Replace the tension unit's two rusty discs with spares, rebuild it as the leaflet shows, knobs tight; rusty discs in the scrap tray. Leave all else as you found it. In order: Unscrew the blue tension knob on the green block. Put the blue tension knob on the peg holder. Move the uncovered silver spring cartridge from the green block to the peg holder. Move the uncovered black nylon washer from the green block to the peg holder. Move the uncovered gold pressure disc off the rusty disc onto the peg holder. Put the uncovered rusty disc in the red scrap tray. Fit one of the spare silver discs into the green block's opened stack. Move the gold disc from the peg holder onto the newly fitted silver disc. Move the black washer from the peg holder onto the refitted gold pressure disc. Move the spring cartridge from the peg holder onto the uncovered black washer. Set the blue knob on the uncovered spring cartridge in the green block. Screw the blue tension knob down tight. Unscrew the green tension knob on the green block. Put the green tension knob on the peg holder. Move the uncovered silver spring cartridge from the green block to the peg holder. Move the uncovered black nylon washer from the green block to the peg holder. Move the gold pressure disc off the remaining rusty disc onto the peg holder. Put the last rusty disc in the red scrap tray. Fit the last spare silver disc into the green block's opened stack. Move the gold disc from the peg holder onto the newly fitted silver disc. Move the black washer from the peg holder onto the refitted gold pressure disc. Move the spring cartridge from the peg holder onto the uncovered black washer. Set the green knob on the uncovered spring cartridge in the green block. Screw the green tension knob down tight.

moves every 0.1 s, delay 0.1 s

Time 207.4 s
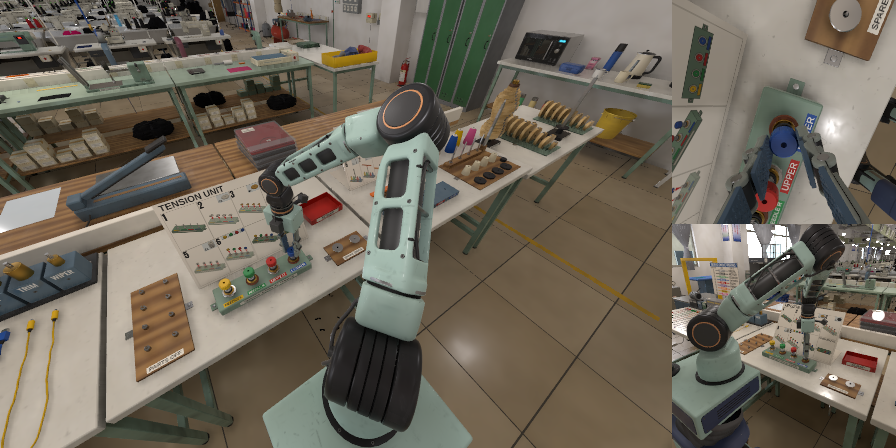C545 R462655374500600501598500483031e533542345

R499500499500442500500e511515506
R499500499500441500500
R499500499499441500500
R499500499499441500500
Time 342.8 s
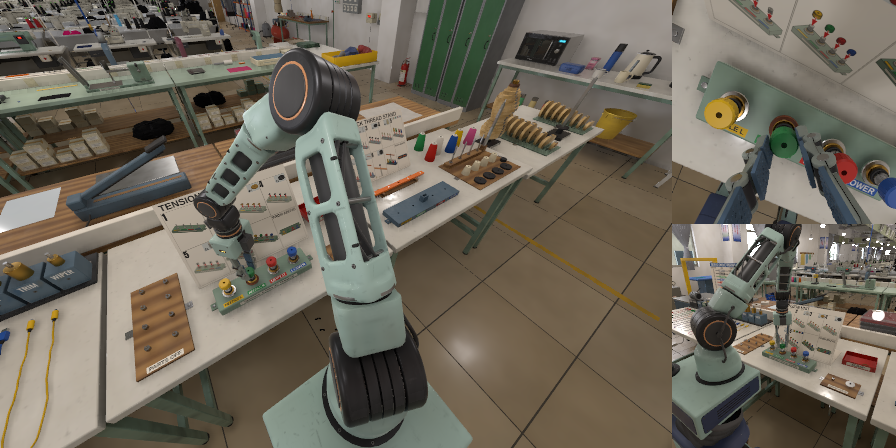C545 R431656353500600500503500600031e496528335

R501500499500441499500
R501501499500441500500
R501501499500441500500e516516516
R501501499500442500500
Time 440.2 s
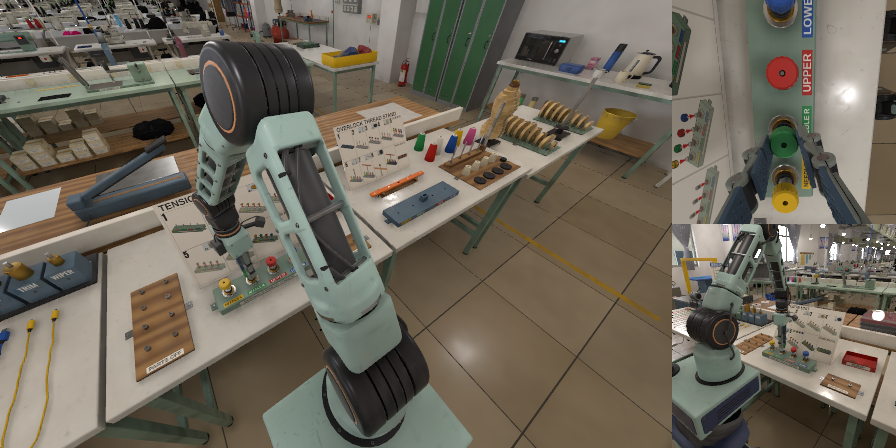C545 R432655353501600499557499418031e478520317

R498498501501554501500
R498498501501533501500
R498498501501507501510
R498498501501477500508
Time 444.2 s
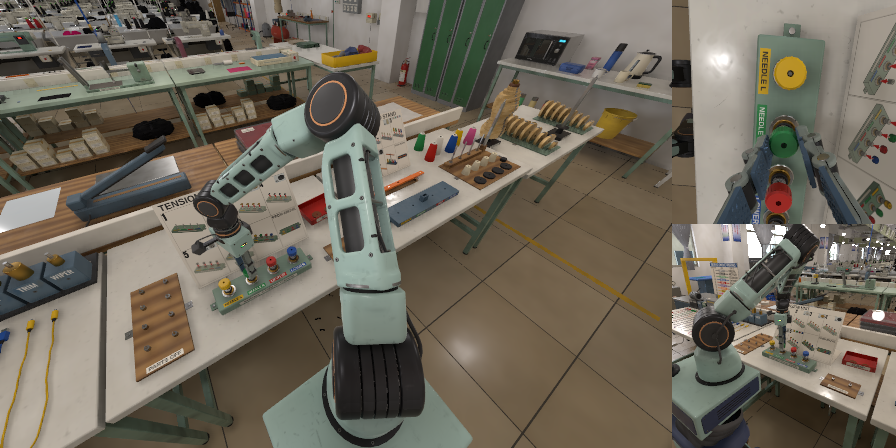C545 R431655353500600499434501575031e501533341

R499499500501558500500
R499499500500557501500
R499499500500558501500
R499499500501559501500
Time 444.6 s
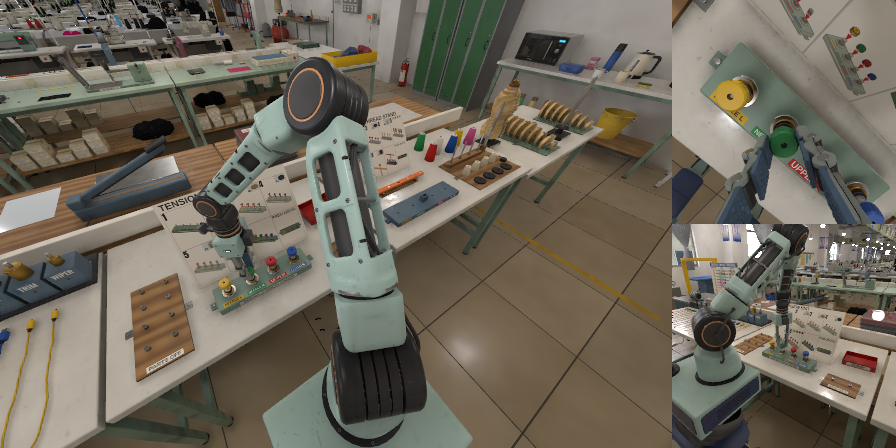C545 R431655353500600499517501598031e495527335

R499499500501558500500e486490485
R498499501500559500500
R498499501500559501500
R498499501501558501500
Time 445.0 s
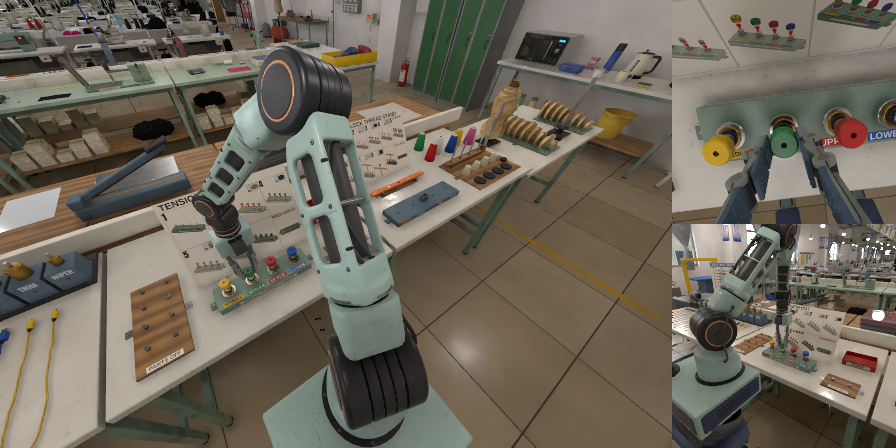C545 R431656353501600499588500547031e489524328

R498499501501558501500
R498499501500559501500
R498499501500558501500e488495487
R498499501501559501500
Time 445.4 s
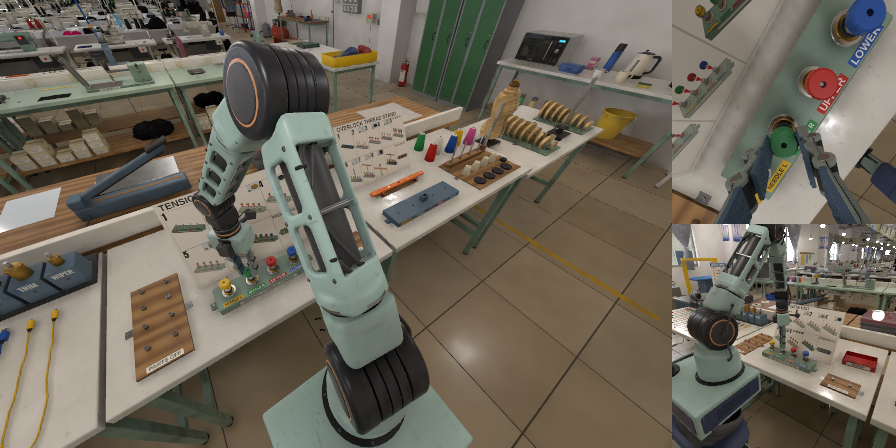C545 R431656353501600499592499461031e482521322

R498498501501559501500
R498498501501559501500
R498498501501559501500e488497487
R498498501501555501500
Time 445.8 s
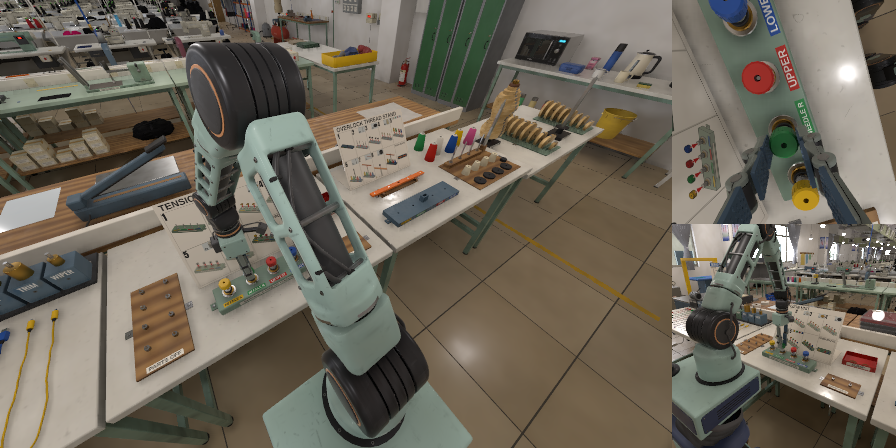C545 R432656353501600499527499404031e476520316

R498498501501533501500
R498498501501508501510
R498498501501477500508
R498499501501452500500
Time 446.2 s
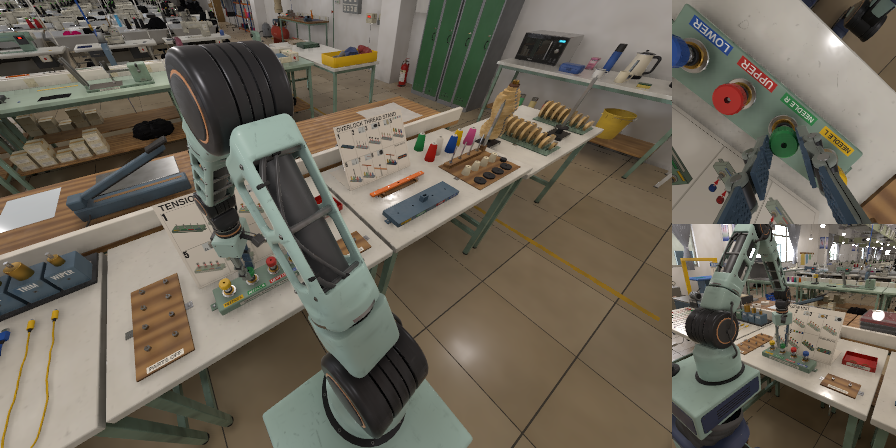C545 R431655353500600500513500401038e475520314

R502501499500442499500
R502501499500441499500e516503515
R501500500500441500500
R500500500500441500500
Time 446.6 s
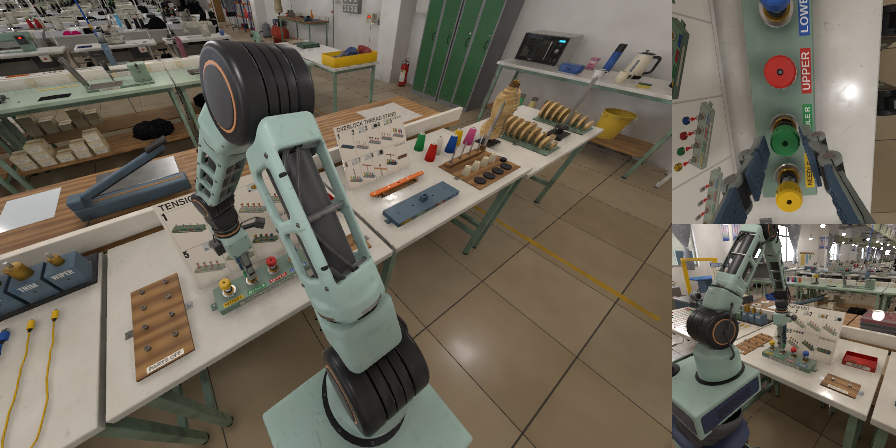C545 R431655353500600500585500448039e482520320

R500500500500442499500
R500501500500442499500
R500501500500442500500e516507517
R501500500500442500500
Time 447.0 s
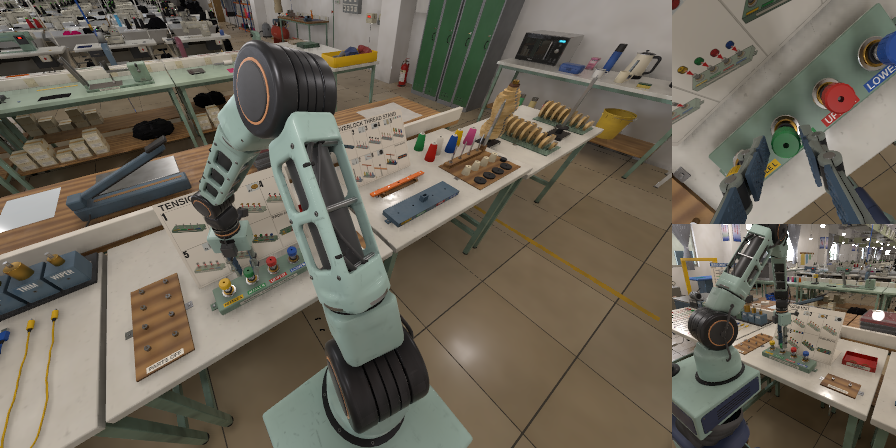C545 R431655353500600500594500534039e488523327

R501500500500442499500
R500501500500443499500
R500501500500441499500e516511517
R500500500500441500500
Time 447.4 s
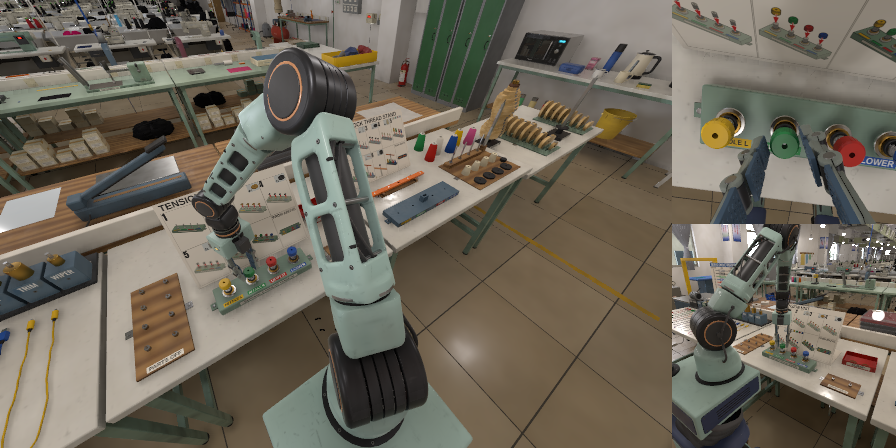C545 R431655353500600500532500595039e494527334

R500500500500442500500
R500501499500442499500
R500501500500441499500e515516517
R500500500500442500500
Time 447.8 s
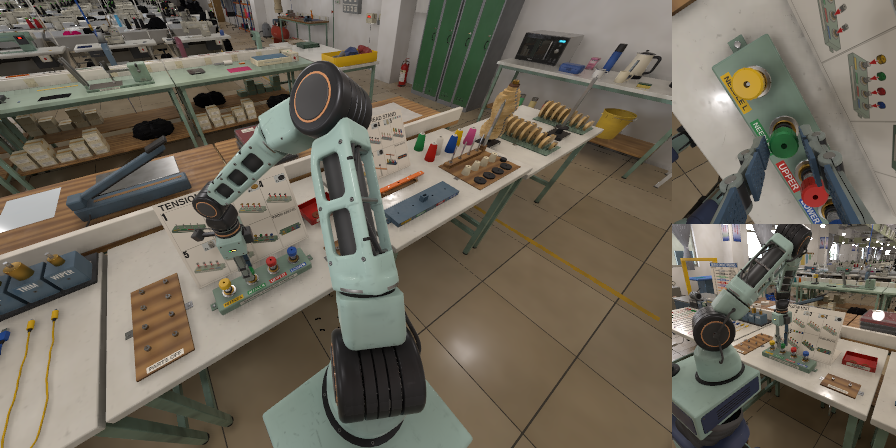C545 R431655353500600500446500584039e500532340

R501500500500441500500
R500500500500442500500
R500501500500442499500e512518514
R500501500500441499500
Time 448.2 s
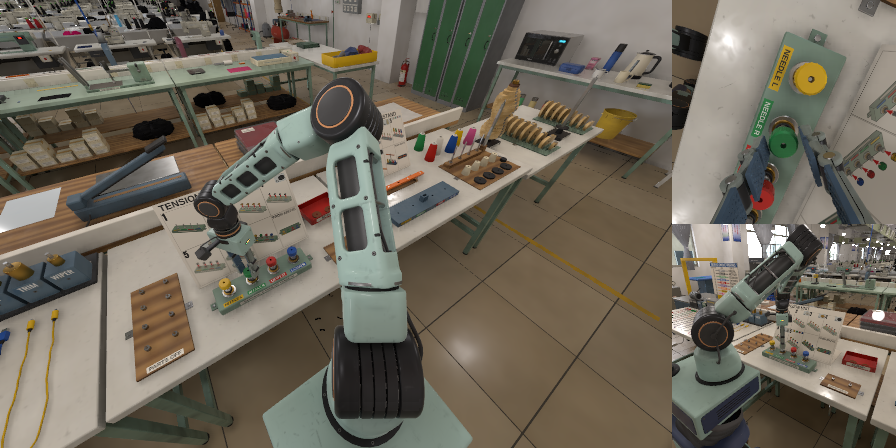C545 R431655353500600500402500522039e505537345

R500501500500441500500
R500500500500445500487e509516510
R500500500500466500500
hold
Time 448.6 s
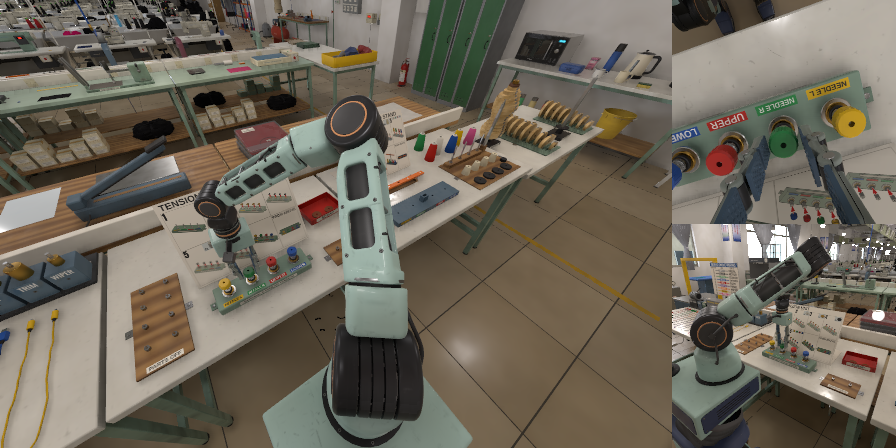C545 R431655353500600500418500443035e509545350

hold
R500500499500500500500
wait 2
R500500499500525500500
R500500499500550500500e492487492
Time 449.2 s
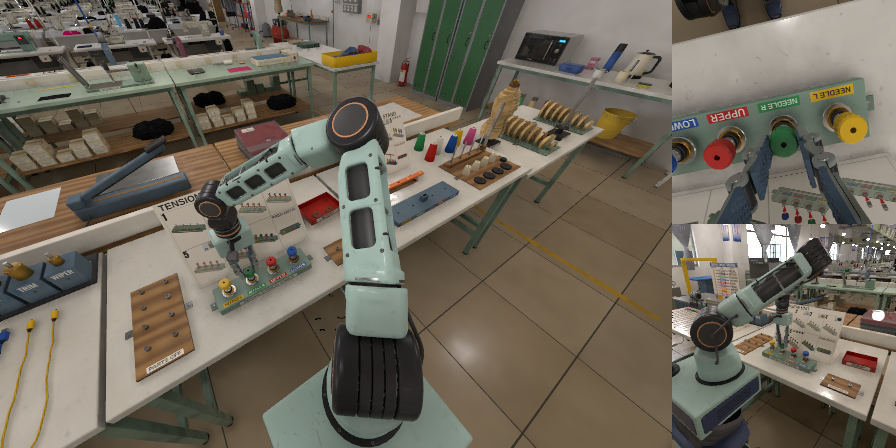C545 R431655353500600500417500444031e509544349

R500500499500559500500
R500500499500558500500
R500500499500558500500e489484488
R499500499500559501500
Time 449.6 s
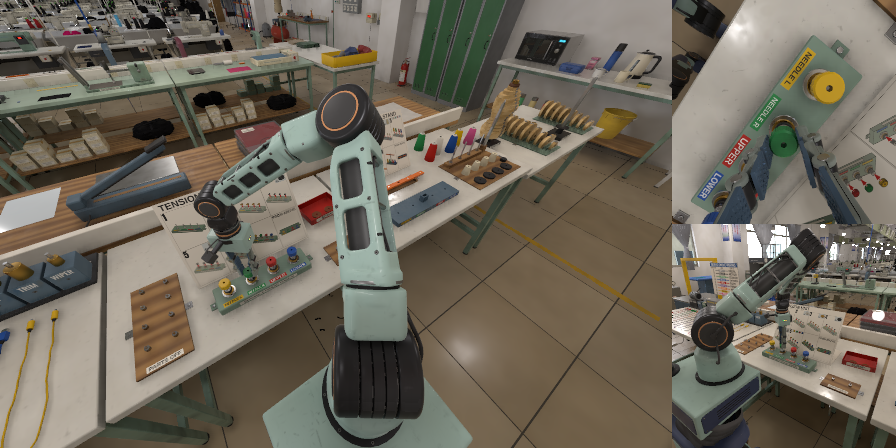C545 R431655353500600500401500517031e505539346

R499500499500559501500
R499500500500559501500
R499500500500559501500e487487486
R498500500500559500500
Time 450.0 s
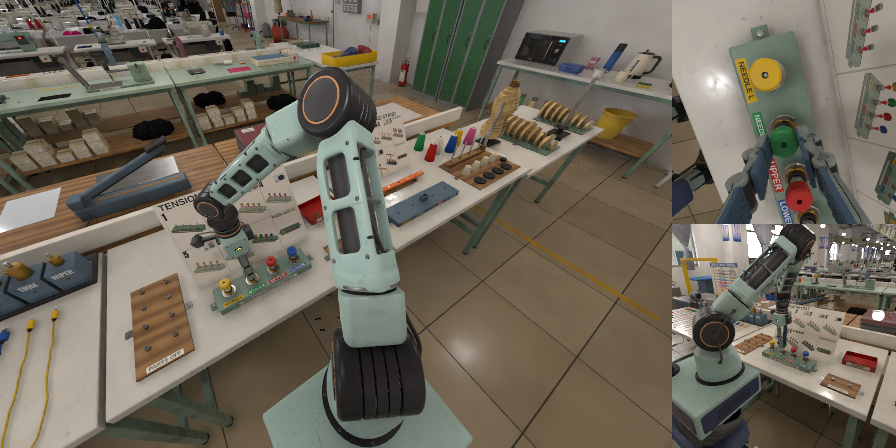C545 R431656353500600500462500593031e499531338

R498499500500558500500
R498499500500559501500
R498499500500559501500e487489486
R498499501500558501500
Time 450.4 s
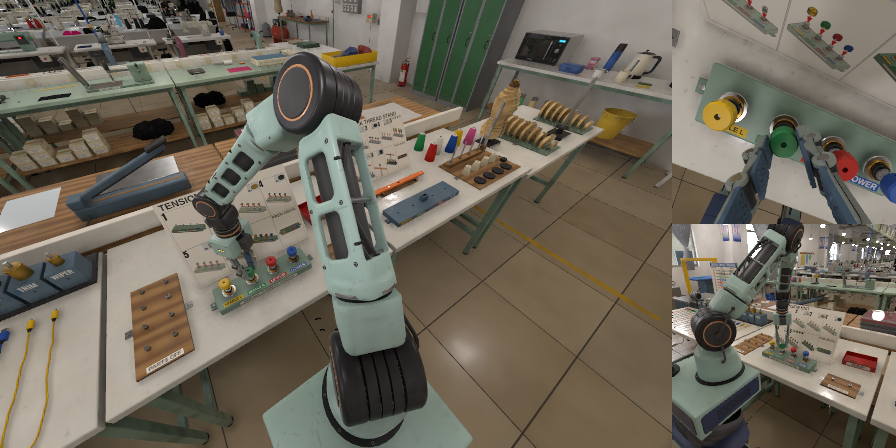C545 R431656353500600500549500587031e492525332

R498499501500558501500
R498499501501558501500
R498499501501558501500e487494485
R498499501500559501500
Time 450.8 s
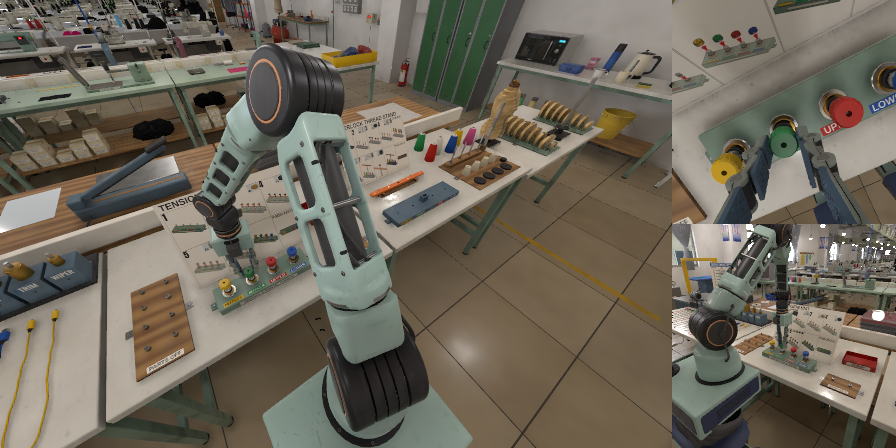C545 R431656353500600500599500516031e486522325

R498499501500558501500
R498499501500558501500
R498499501501559501500
R499499501501559501500
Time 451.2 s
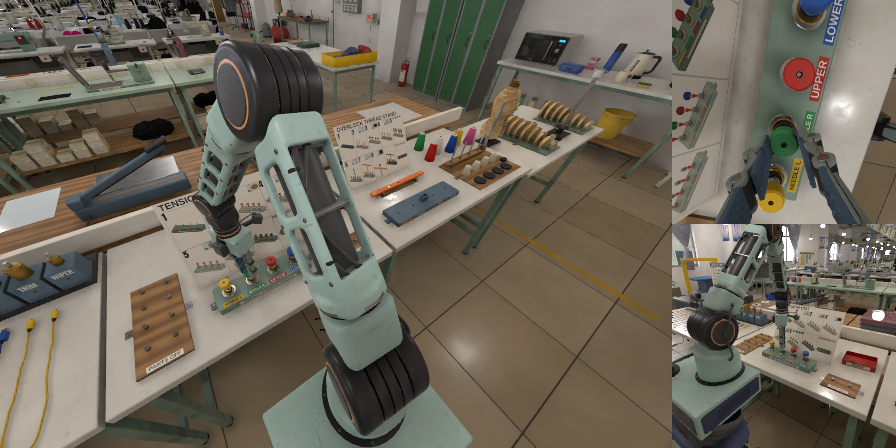C545 R431656353500600499574499433031e479520319

R499499501501558501500e488497487
R499499501500554501500
R498499501500534500500
R498499501501508500510
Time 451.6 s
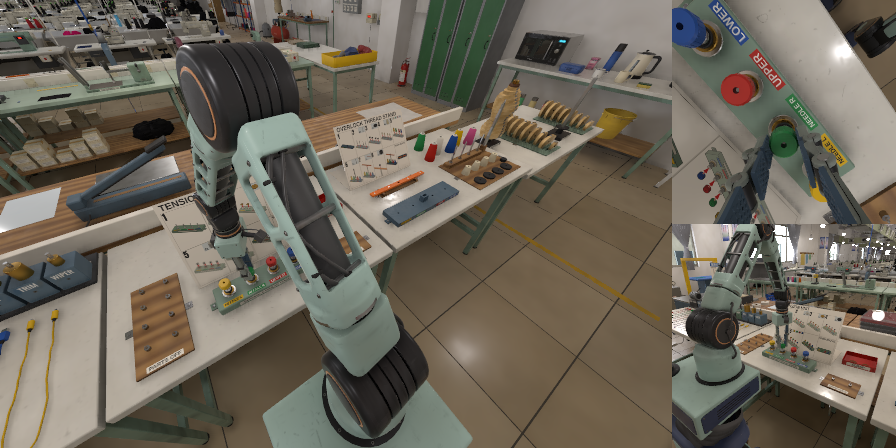C545 R431656353500600499501499400031e474520314

R499499500501476500508
R501500500500452499500
R501500500500443499500
R500500500500442500500e516503516
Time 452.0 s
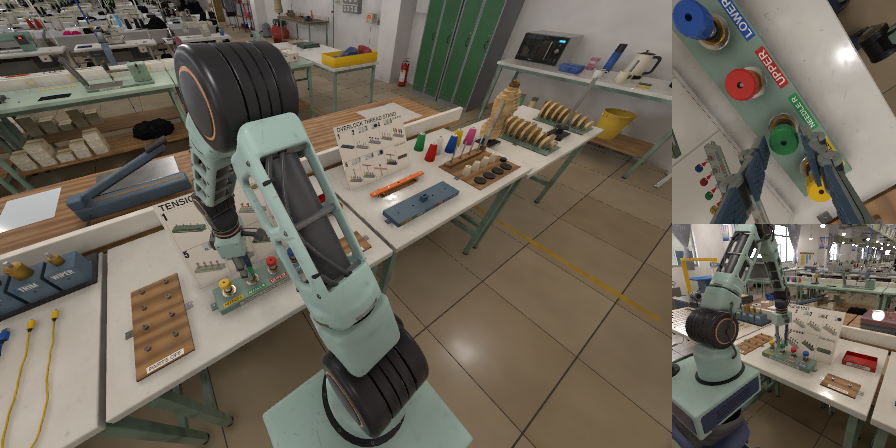C545 R431656353500600500544500410039e478520317

R501500500500442500500
R501501501500441499500
R500501500500441499500
R500500499500441500500e517506517
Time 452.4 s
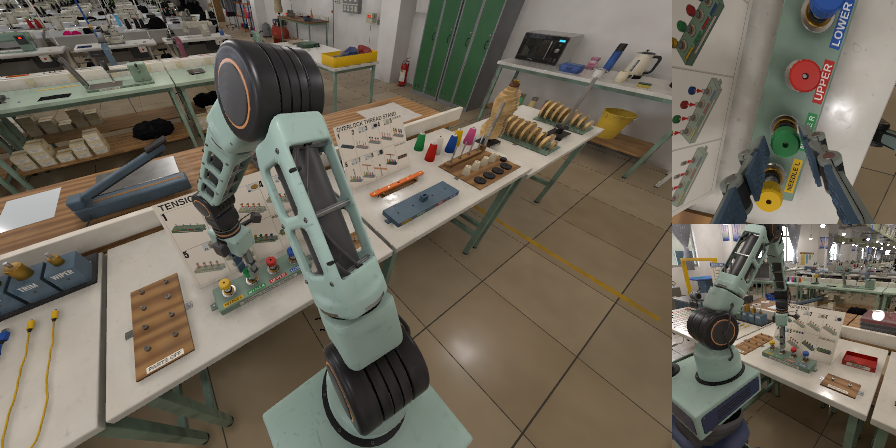C545 R431656353500600500598500479039e484522324

R501500500500442500500
R501500500500442499500
R499501500500442499500
R499501500500441500500e516511517
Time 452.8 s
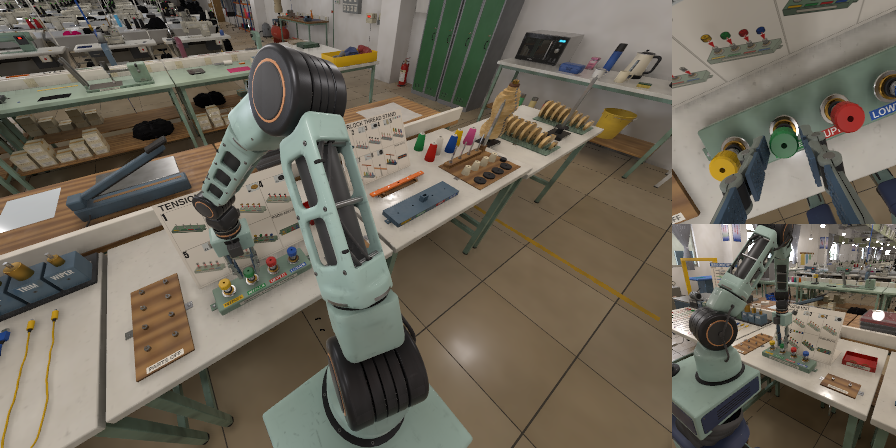C545 R431656353500600500578500563039e491525330

R501500500500442500500
R501500500500441499500
R500500500500442499500
R500501500500441499500e516515517
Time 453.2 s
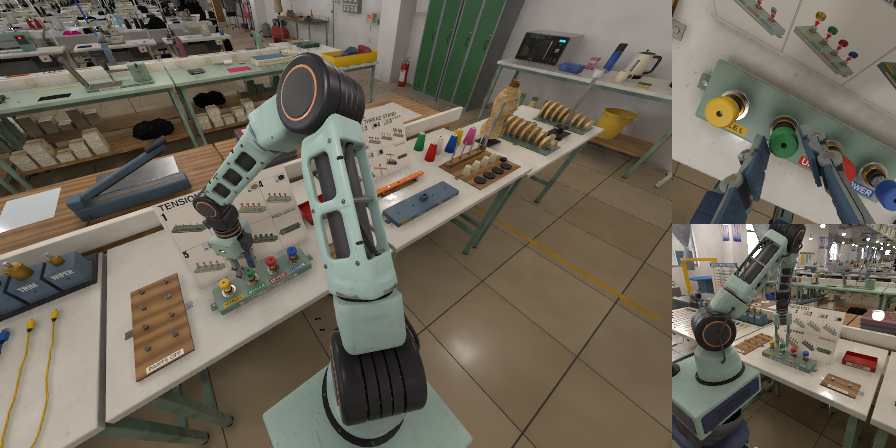C545 R431656353500600500499500600039e497529337

R500501500500441500500
R500501500500441500500
R500500500500443499500
R500500499500442499500e513516514
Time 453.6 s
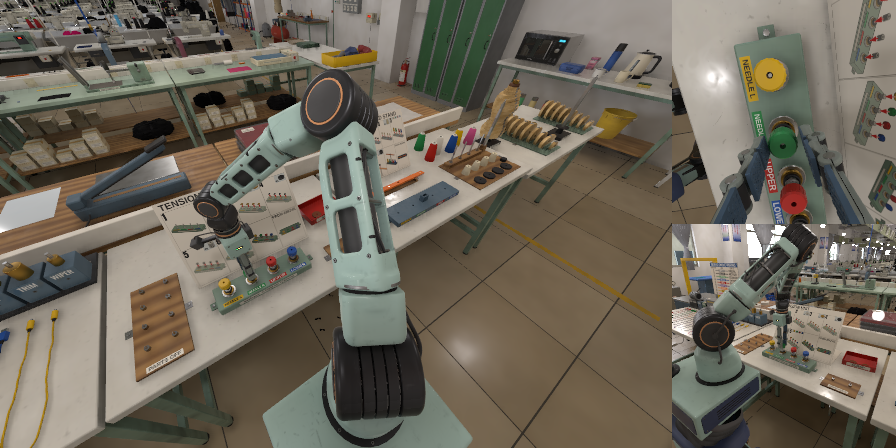C545 R431656353500600500421500561039e503536343

R500501500500442500500
R501501500500442500500
R500500499500442499500e511517512
R500500500500445499487
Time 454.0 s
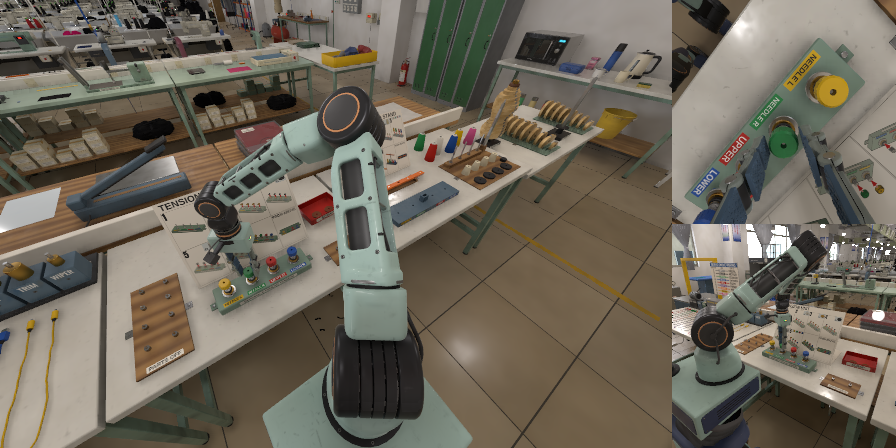C545 R431656353500600500403500478039e508544349

R500501501500466500500
hold
R500500499500499500500
hold
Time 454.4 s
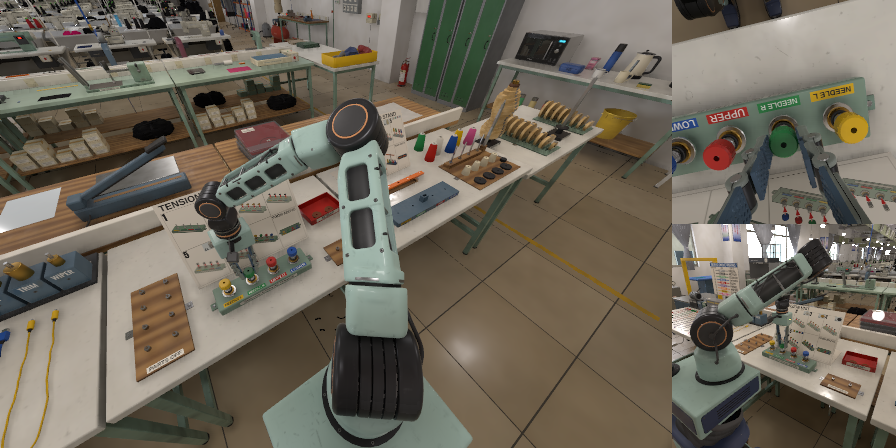C545 R431656353500600500420500440031e510546351

hold
R500500499500524500500
R500500499500548500500e493487492
R500500499500556501500
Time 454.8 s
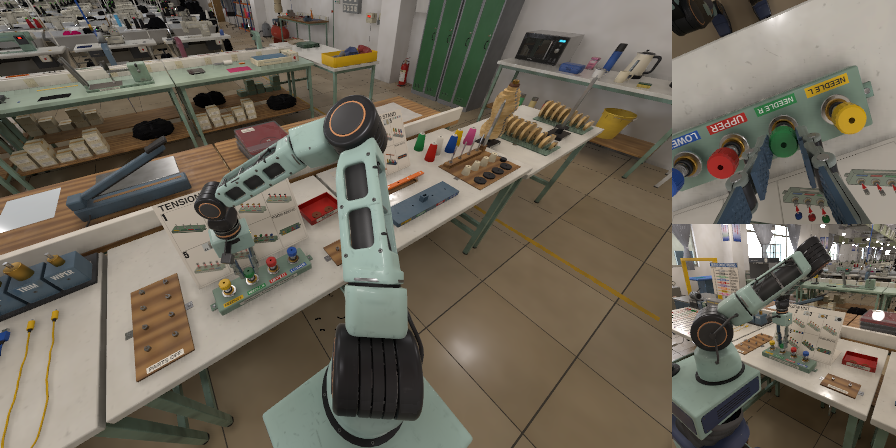C545 R431656353500600500404500472031e508543349

R500500499500558501500
R500500499500557501500e490484488
R499500499500558501500
R499499499500558501500
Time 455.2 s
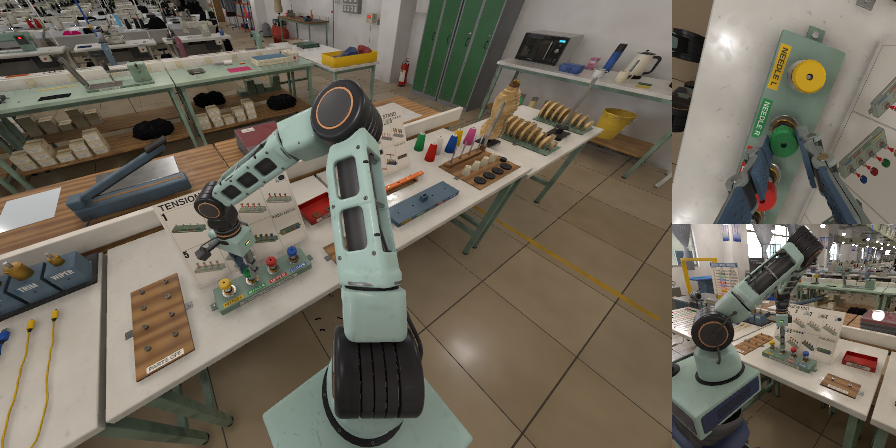C545 R431656353501600500417500556031e503536343

R499499499500557501500
R499499500500558501500e488487487
R498499500500557501500
R498499500500556501500
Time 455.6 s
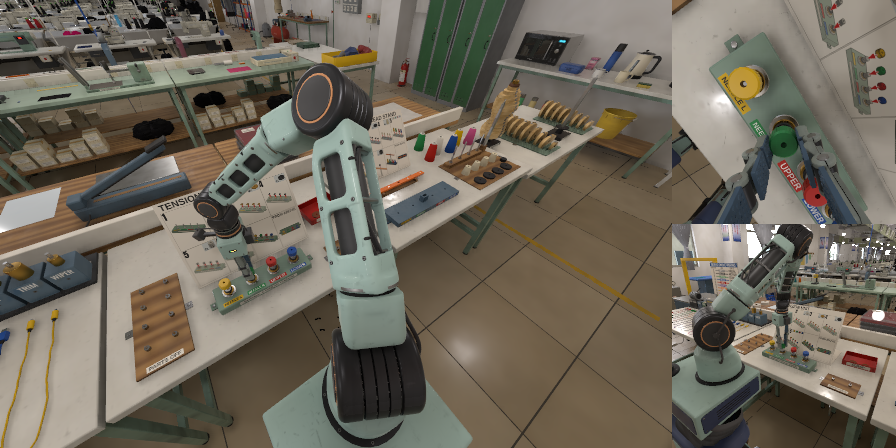C545 R431656353501600500490500600031e497530338

R498499500500557501500
R498499500500557501500e486490486
R498499501500557501500
R498499501501557501500
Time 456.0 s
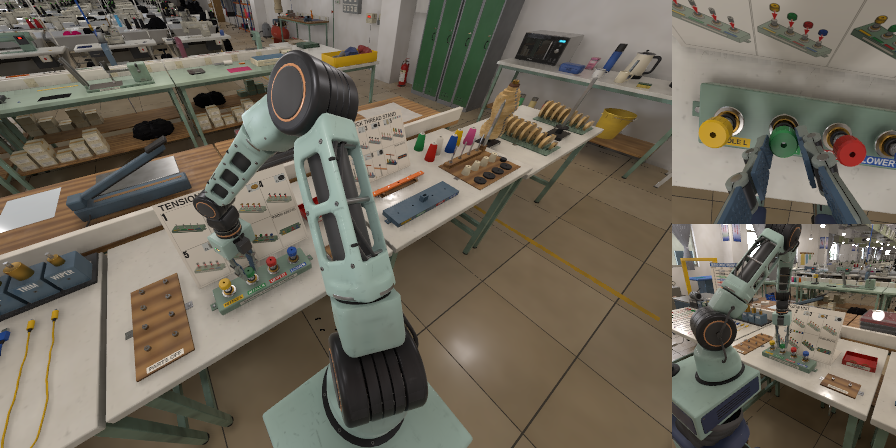C545 R432656353501600499570500571031e491525331

R498499501501557501500
R498499501500557501500e488494487
R498499501500557501500
R498499502501552501500
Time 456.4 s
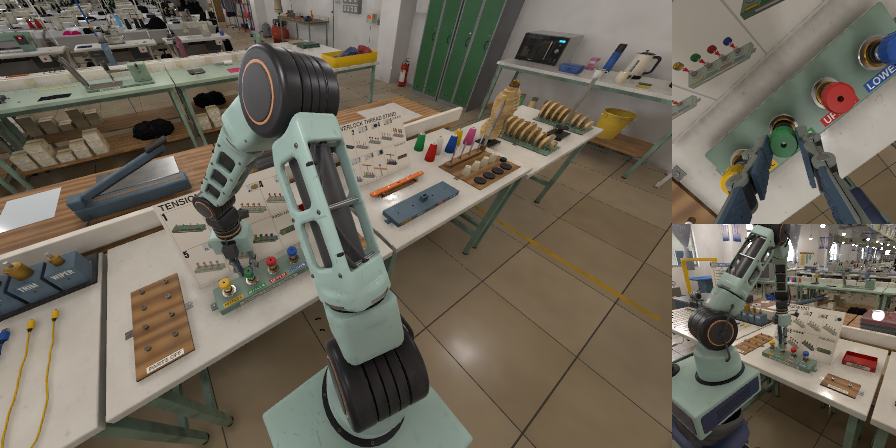C545 R431656353501600499600499493031e485522325

R498499502501544501500
R499498502501535501500
R499498501500525501500
R498499500500514500500
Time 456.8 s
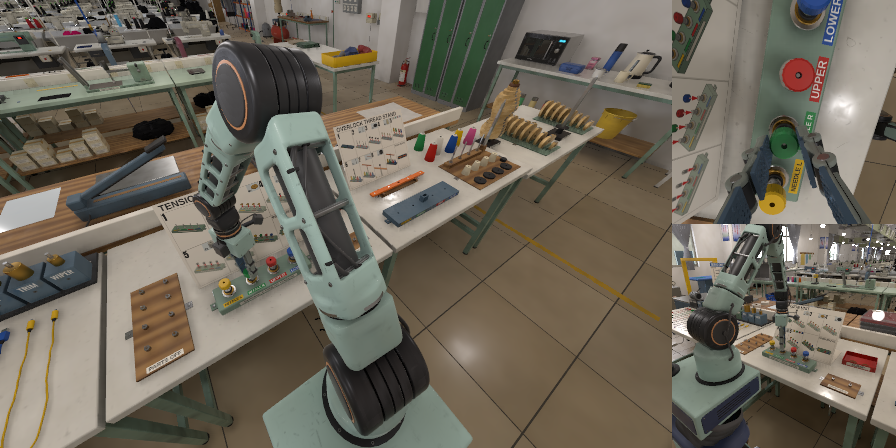C545 R432656353500600500582500443031e481521321

hold
hold
R499499501500506501500
R499499501501511501500
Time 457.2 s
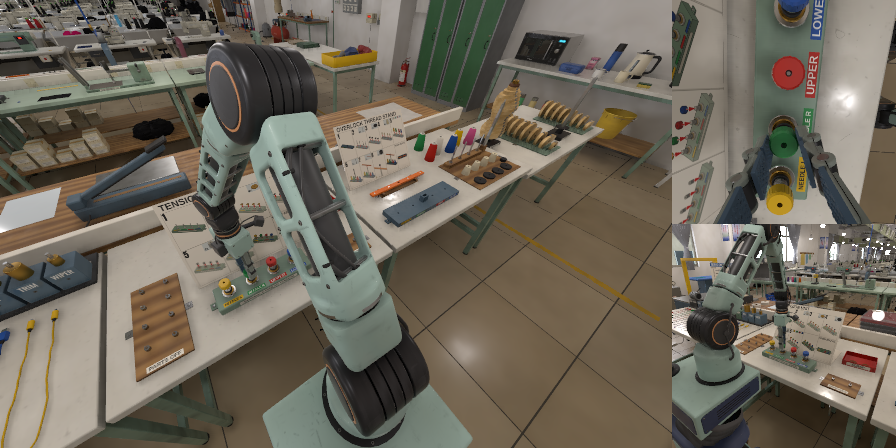C545 R431656353501600500579499439031e480521320

R498499500501511501500
R498499500500508500500
R498499500500505500500e502501502
Re503500503
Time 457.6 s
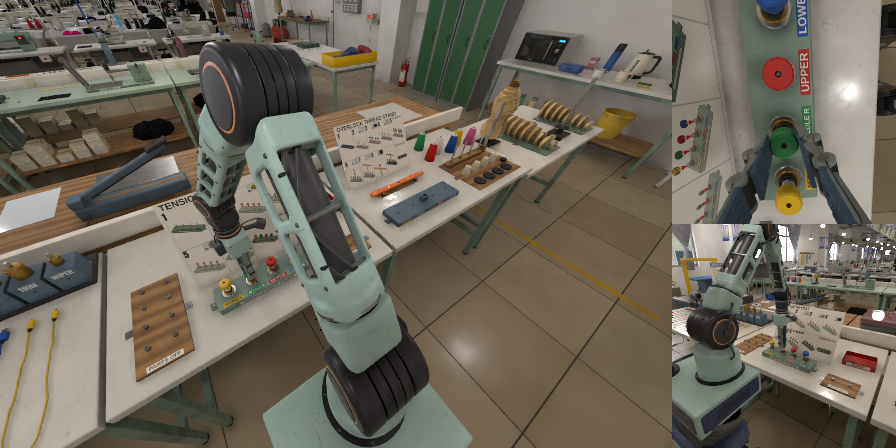C545 R432656353501600500570499428031e480520319

hold
hold
R498499500500500501510
hold
